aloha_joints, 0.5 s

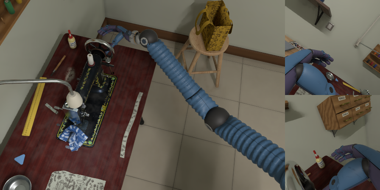R joints 53 37 13 58 40 -48 47, 967 -800 892, 76 44 -47, 50 -87 0, 116, tips 17 -26 139, 23 111 142, 6 111 142, -11 112 138. L joints 37 -2 -6 141 16 -86 82, 634 71 1117, 51 -85 -15, -86 -51 -4, 116, tips 15 27 139, 23 -111 142, 6 -111 142, -11 -111 137. Torso joints 262. Camera 620 5 1929, 8 -48 -87, -97 -24 5
[0.645, -0.027, -0.103, 2.460, 0.280, -1.505, 1.434, 1.00, 0.015, 0.027, 0.139, 0.023, -0.111, 0.142, 0.006, -0.111, 0.142, -0.011, -0.111, 0.137, 0.927, 0.638, 0.235, 1.006, 0.701, -0.845, 0.815, 1.00, 0.017, -0.026, 0.139, 0.023, 0.111, 0.142, 0.006, 0.111, 0.142, -0.011, 0.112, 0.138, 0.262]

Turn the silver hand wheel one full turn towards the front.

[0.646, -0.027, -0.103, 2.460, 0.280, -1.506, 1.434, 1.00, 0.015, 0.027, 0.139, 0.023, -0.111, 0.142, 0.006, -0.111, 0.142, -0.011, -0.111, 0.137, 0.994, 0.610, 0.209, 0.855, 0.716, -0.753, 0.731, 1.00, 0.015, -0.027, 0.139, 0.023, 0.110, 0.142, 0.006, 0.111, 0.142, -0.011, 0.112, 0.138, 0.262]
